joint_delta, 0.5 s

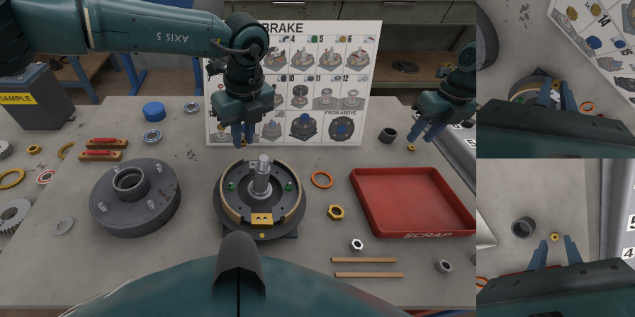R joints 98 52 -117 57 106 -76 2, 546 -470 44, -1 1 -100, 0 -100 -1, 33. L joints 105 9 -109 82 -72 76 97, 474 -10 102, 0 -1 -100, 47 -88 1, 18. Torso joints 366. Base. Camera 108 0 452, 66 0 -75, 0 -100 0

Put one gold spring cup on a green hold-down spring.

L579567484732512455792495
